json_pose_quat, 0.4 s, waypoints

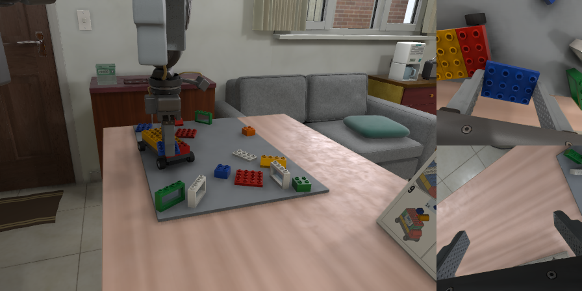R 457 -74 1161, 0 0 -100, 0 100 0, 110. L 390 273 916, 0 0 -100, 27 -96 0, 63. Base. Camera 510 -375 1184, -1 92 -38, 100 2 2
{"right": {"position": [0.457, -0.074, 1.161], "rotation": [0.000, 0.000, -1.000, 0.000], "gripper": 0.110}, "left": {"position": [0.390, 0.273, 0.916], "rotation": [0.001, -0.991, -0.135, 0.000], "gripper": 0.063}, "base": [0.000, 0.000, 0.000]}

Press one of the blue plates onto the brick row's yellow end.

{"right": {"position": [0.457, -0.074, 1.162]}, "left": {"position": [0.359, 0.352, 0.916], "rotation": [0.000, -0.984, 0.179, 0.000], "gripper": 0.051}}
